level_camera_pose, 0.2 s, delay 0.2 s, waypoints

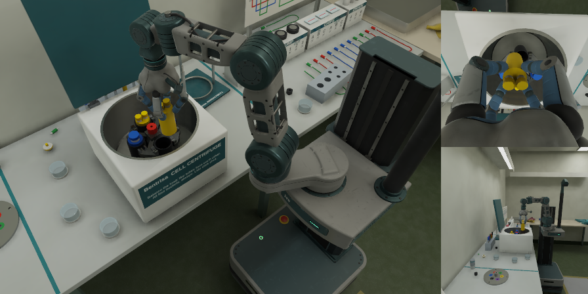R -174 725 754, 1 100 0, -100 1 9, 43, tips 0 -30 157, 31 0 157, 0 31 157, -31 0 157. Base. Camera 1053, -1 77 64, 100 1 0
R457681439501600500400501509043t500500500i500500500m500500500r500500500 B500500500

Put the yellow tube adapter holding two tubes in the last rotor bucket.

R451691436500600500400500509028t500513495i480500491m500479490r520500491 B501500500
